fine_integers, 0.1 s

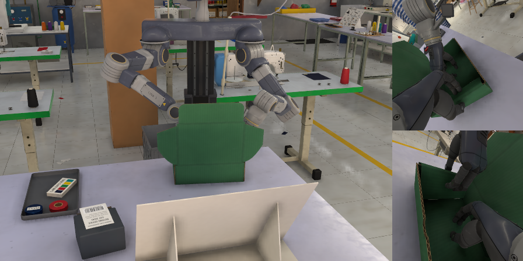R 515 -15 17, 0 0 -100, 66 75 0, 21, tips 15 28 124, 24 63 125, 6 65 125, -10 40 66, -21 39 60. L 500 109 62, 5 7 -100, -10 99 6, 23, tips 14 -26 123, 23 -64 124, 6 -65 123, -10 -40 60, -21 -40 54. Base. Camera 1942 -95 732, -93 3 -36, 4 100 0
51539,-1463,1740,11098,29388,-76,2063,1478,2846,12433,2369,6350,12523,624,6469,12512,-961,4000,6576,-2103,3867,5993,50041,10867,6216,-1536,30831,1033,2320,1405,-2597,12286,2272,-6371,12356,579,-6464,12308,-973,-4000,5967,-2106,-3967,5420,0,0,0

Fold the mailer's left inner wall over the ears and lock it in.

51534,-1637,288,11129,29383,-45,600,1784,3386,12392,2369,6549,12521,630,6505,12559,-965,3990,6570,-2079,3864,5994,50020,10590,5376,-1418,30808,2699,999,1557,-3082,12186,2269,-6447,12384,580,-6528,12296,-981,-4053,5839,-2079,-3986,5301,3,-15,-4
